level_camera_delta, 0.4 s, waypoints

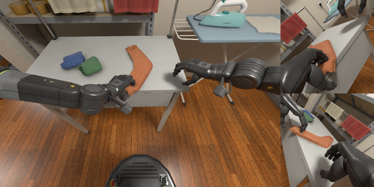R 182 374 344, -28 92 28, -65 -39 65, 40, tips 15 19 125, 21 74 125, 4 75 125, -13 75 122, -27 77 109. L -56 427 310, 14 95 29, -43 32 -84, 68, tips 15 -5 124, 21 -88 125, 4 -89 126, -12 -89 122, -28 -91 109. Base. Head 0 46. Camera 1252, 0 82 57, 100 0 0

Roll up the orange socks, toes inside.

R500500500500500500500t500500499i500500500m500500500r500501500l500500500 L501510503526500487499t500500500m500500500r500500500l500500500 B500500500
